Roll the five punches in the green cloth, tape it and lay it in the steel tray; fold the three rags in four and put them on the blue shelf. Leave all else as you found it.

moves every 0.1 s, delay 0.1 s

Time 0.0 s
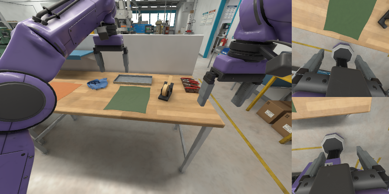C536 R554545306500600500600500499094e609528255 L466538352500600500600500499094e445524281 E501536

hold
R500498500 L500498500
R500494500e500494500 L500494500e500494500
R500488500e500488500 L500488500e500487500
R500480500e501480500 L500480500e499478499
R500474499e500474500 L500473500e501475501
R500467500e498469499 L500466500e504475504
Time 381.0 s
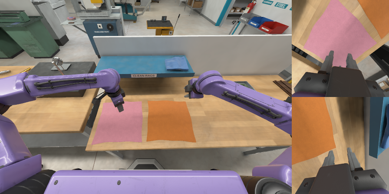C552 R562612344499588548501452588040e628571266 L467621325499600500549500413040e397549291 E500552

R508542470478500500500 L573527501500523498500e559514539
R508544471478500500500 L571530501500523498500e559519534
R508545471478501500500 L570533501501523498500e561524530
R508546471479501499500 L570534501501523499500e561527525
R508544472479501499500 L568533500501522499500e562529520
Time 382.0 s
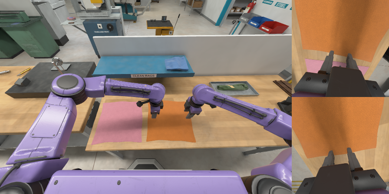C552 R567642325500600500502500600040e627576267 L514642326499600499499499400040e436564308 E500552

hold
R499500499
hold
hold
R500504500 L500504500
R500509500 L500509500
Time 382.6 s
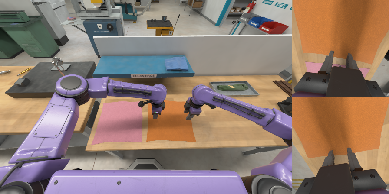C552 R567643324500600499502501600040e627576267 L515643326500600500498500400040e436564308 E500552

R500517500 L500516500
R500522500501501500500 L500522501
R500525501 L500525501
R499526501 L500526501e502518501
R499522500 L500522500e502517501
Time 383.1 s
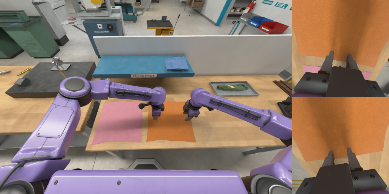C552 R567650325500600500502500600040e627578268 L515650326500600500498500400040e438568308 E500552

R500518500e499507501 L500517500e501512501
Re499507500 L500510500
hold
R500502500 L500502499
hold
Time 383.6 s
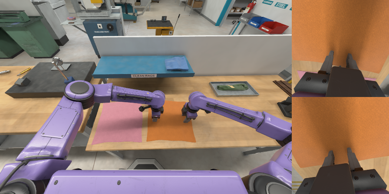C552 R567655325500600500502500600040e626580268 L515655326500600500498500400040e438571309 E500552

hold
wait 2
R500501499 L500501500
R500502499 L500502500
R500503500 L500503500
R500503500 L500503500
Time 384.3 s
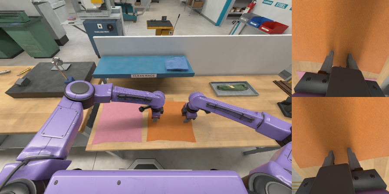C552 R567656325500600500502500600040e626581268 L515656326500600500498500400040e438571309 E500552

R500503500 L500504500
R500503500 L500504500
R500504500 L500504500
R500503500 L500504500
hold
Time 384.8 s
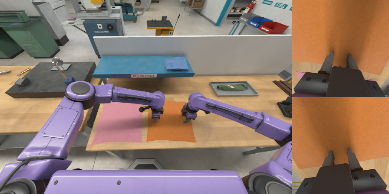C552 R567656325500600501502499600040e626581269 L515657326500600500498500400040e439572309 E500552

hold
R500503500500500500497 L500504500500500500497
hold
R500503500500500500497 L500503500500500500497
L500503501500500500497
R500503501500500500497
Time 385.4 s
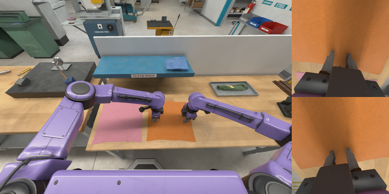C552 R567656325500600501502499600035e626581269 L515657326500600500498500400034e439572309 E500552

L500503501500500500497
R500502501500500500497
L500503501500500500497
R500503501500500500497
L499503501500500500497
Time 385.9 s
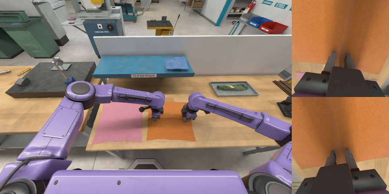C552 R567656325500600500502500600027e626581269 L515657326500600500498500400029e439572309 E500552

R500503500500500500497
L499503500500500500497
R501502500500500500497
L500503500500500500497
R501503501500500500497
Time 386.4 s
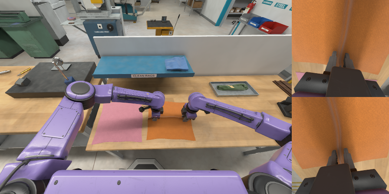C552 R567656325500600501502499600021e626581269 L515657326500600500498500400021e438572309 E500552

L500503501500500500497
R501503501500500500497
L500504501500500500497
R500503501500500500497
L500503501500500500497
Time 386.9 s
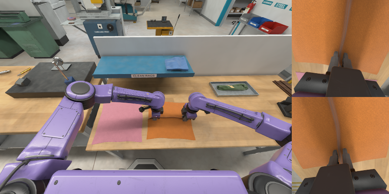C552 R567656325500600501502499600013e626581269 L515657326500600500498500400016e439572309 E500552

R500503501500500500497
L500503501500500500497
R501503501500500500497
L499504500500500500497
R501502500500500500497
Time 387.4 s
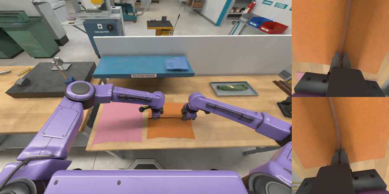C552 R567656325500600501502499600007e626581269 L515657326500600500498500400006e439572309 E500552

L500503500500500500497
R501503500
hold
hold
hold
L500504500
hold
L500503500
hold
hold
hold
L500504500
hold
L500503500
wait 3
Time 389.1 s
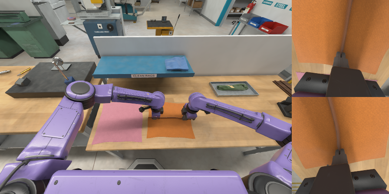C552 R567656325499600501502499600002e627581269 L515657326500600500498501400002e439571309 E500552

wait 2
R501495501499499499500 L499496501
R501487502 L499487502
R501474505 L499474504499500500500
R500464507 L499463505e495481499
R500458510501500500500 L499458509501500501500e495478498
R500457514503500500500 L500457513503500501500e498479498
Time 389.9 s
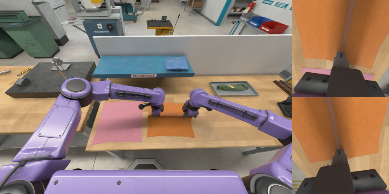C552 R567647327500600501502499600002e627578269 L515647327501600500498500400002e437566308 E500552

R501458519504500499500 L500458519505500501500
R501460523506500499500 L501459523506500500500
R501462527507500499500 L500461527507500500500
R500464531508500500500 L500463530508500500500
R500466534508500500500e494494511 L500467534509500500500e503488498
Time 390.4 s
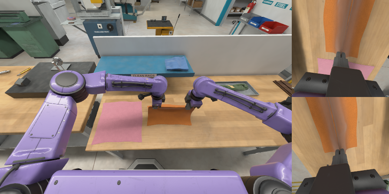C552 R567631335501600508502492600002e626573271 L515631336500600508498508400002e437558307 E500552

R501469538509500500500e493496513 L501470537509500500500e504491498
R501473540509500500500 L501473541510500500500e506495499
R501477543510500499500 L501476543510500500500
R501481545510500499500 L501481545509500500500
R500486545509500500500 L500486544509500500500
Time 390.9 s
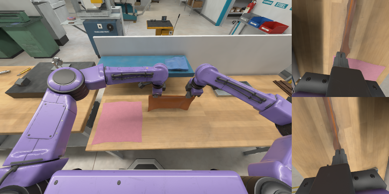C552 R568620353501598521502479598002e622572277 L515620354500598521498521402002e439555307 E500552

R500490539507500500500 L500491539507500500500
R500494531505500500500 L500494531506500500500e509506501
R500497519504500500500 L500497519
L500498510
hold
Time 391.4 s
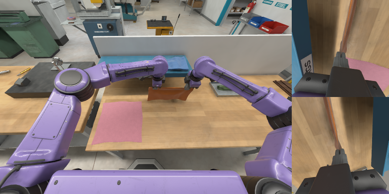C552 R568618362501596527502473596002e619571281 L515618363500596527498527404002e443556307 E500552

hold
hold
hold
hold
R500500500
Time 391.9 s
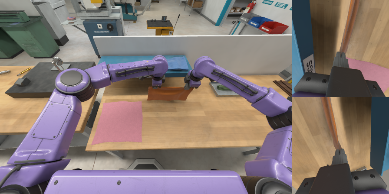C552 R568618363501596527502473596002e619571281 L515618364500596527498527404002e443557307 E500552

hold
hold
hold
hold
hold
